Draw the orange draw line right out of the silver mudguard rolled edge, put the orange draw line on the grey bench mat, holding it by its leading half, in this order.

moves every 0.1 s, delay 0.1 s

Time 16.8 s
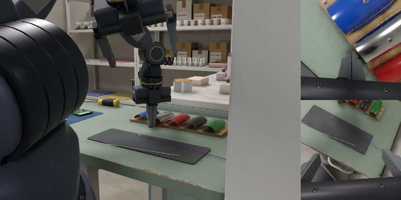C512 R497511394519578560598479496110e423441318 L501571475498600505596500528000e452456447

L501500477494519499500
L498500478494521499500
L497500479494521500500
L495500480494521501500
L493500481494521501500
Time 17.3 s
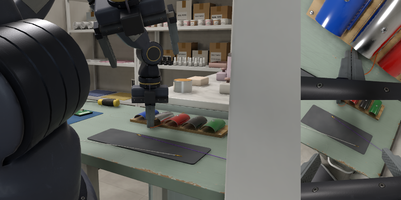C512 R498511394519577560598479496110e423441318 L500571474500600505600500495000e449456449

L491500482494522501500
L490500482494522502500
L488501483495521503500e489504512
L486501484495520503500
L485500484495519503500
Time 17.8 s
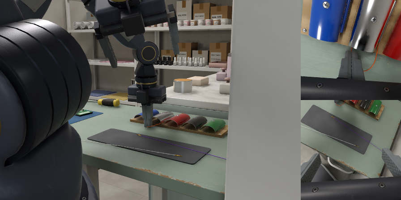C512 R498511394519577560598480496110e423441318 L498571475503600505591499459000e444456453

L486500483495513504500
hold
hold
hold
hold
hold
